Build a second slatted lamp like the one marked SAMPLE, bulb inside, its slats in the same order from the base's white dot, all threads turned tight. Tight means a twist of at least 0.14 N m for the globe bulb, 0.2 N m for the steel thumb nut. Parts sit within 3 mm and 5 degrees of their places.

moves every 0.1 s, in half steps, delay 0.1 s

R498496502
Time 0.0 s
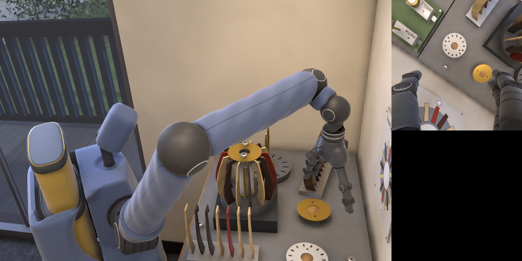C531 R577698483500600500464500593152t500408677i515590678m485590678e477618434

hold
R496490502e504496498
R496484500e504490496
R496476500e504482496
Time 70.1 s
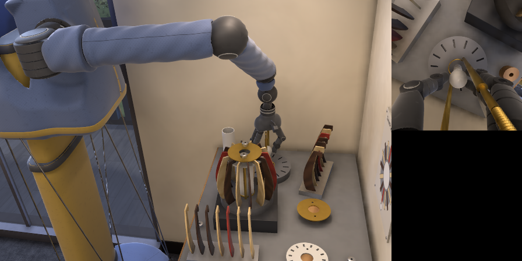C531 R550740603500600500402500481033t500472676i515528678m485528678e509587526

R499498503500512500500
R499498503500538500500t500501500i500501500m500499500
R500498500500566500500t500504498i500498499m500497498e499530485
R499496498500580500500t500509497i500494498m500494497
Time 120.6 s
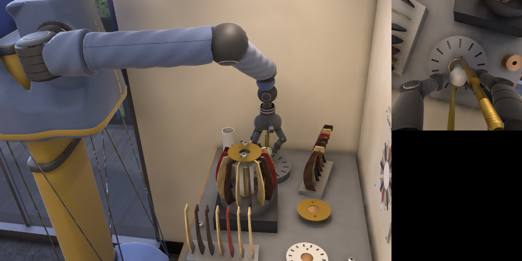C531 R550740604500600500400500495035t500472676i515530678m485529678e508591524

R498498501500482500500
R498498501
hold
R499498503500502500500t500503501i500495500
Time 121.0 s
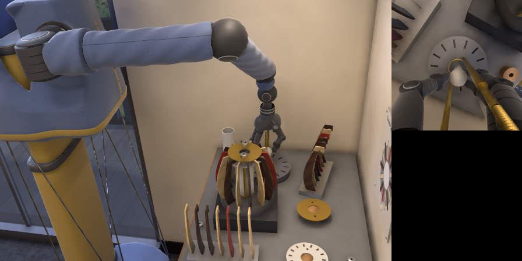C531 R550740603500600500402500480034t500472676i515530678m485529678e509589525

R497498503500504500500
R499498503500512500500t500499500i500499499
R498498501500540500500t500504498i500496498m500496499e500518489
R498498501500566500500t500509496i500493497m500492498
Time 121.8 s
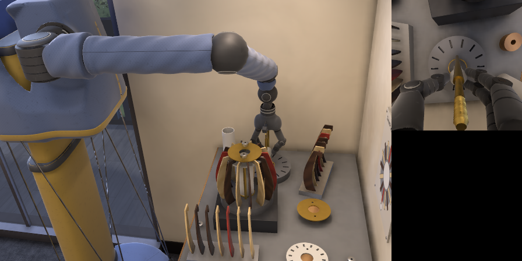C531 R550739603500600500410500544029t500475675i515527677m485526677e508597520

R499500503500548500500t500509497
Rm500492498
hold
R499498503
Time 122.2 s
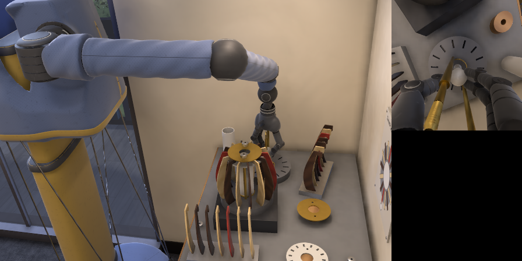C531 R550739603500600501427499568027t500476675i515525677m485526677e507601517

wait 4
Rt500505498i500496499m500496499
Rt500501500i500499500m500499500
R499498503500484500500t500499500i500501500m500501500
R499498504500444500500t500499500i500501500m500501500
R499500504499410498500
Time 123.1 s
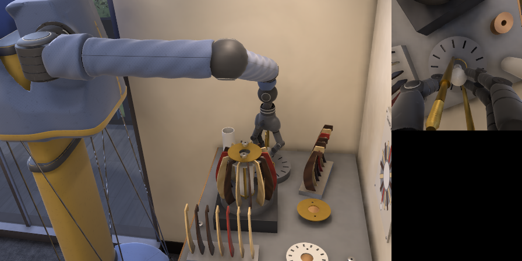C531 R550739603500600501424499565029t500475675i515526677m485527677e507600517

R498498505499396498500e507454532
R498498505500410500500
R499496503500452500500
R498498501500486500500
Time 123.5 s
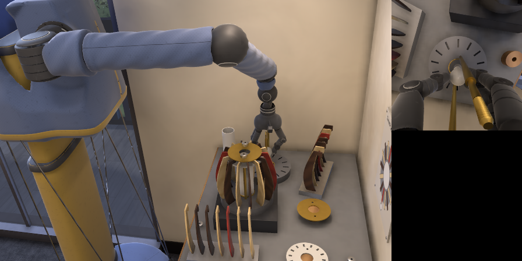C531 R550739603500600501400500502031t500474675i515528677m485528677e508591523

Rm500499500
hold
Rt500497501i500501501m500497501
Rt500506499i500495499m500495499
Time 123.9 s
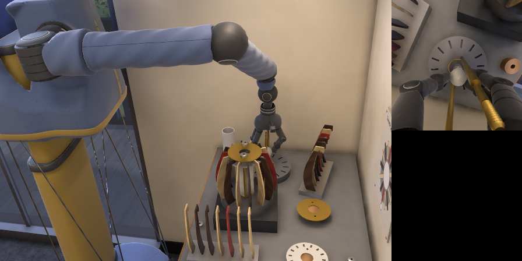C531 R550739603500600501400500496031t500474675i515528677m485527677e508591523

Rt500517494i500486496m500486496
Rt500523491i500482494m500483494
R499498503500502500500t500518493i500486496m500486495
R499498503500508500500t500519493i500485496m500485495
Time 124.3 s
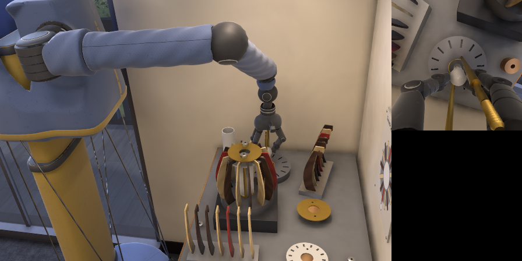C531 R550739603499600501400499496026t500476675i515525677m485525677e508591523

R499498503499512498500t500521492i500483495m500482494
R499498503499514498500t500524490i500481494m500480493
R499498503500514500500t500527488i500479492m500478492
hold
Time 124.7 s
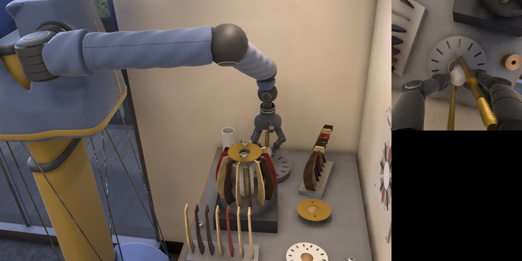C531 R550739603500600501400500504026t500476675i515525677m485524677e508592522

hold
Rt500523490i500482494m500482494
Rt500510497i500492498m500492498
Rt500499500i500501500m500501500
Rt500498500i500502500m500502500
Rt500497500i500503500m500503500
Rt500497500i500503500m500504500
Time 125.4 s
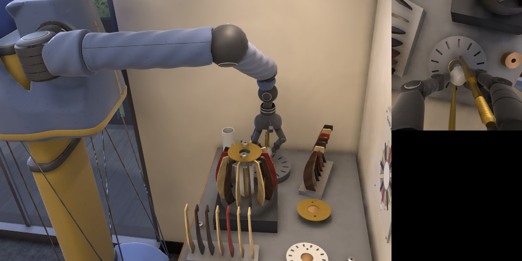C531 R550739603499600501400499506029t500475676i515527677m485526677e508592522

Rt500492500i500506500m500507500
Ri500507500
Rt500494501i500504501m500503501
Rm500501501
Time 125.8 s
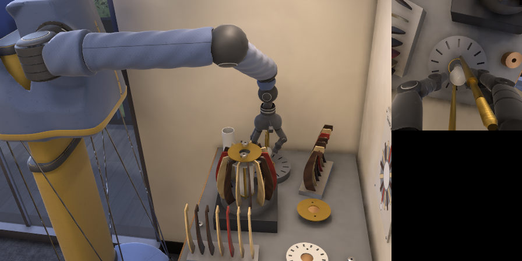C531 R550739603500600501400499507042t500468676i515532677m485532677e508592522

hold
R498488501500504500500
R498476501500512500500
R498466501500518500500
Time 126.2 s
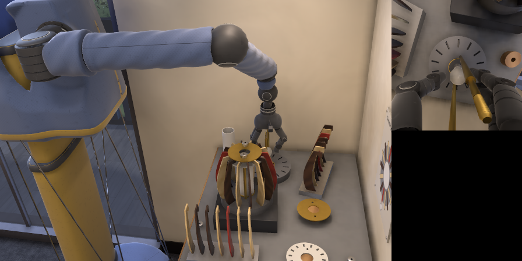C531 R550738603500600501400500509046t500465677i515534678m485533678e508592522

R496464501500524500500
R498470501500522500500
R499478503498518501500
R499486503498510501500
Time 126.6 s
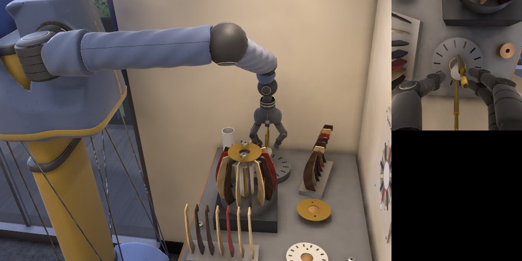C531 R550731603500600501403500524046t500465677i515534678m485533678e508590518

hold
hold
R497478503t500498500i500502500m500503500e500484500
R497452503t500490500i500510500m500510500e498466501
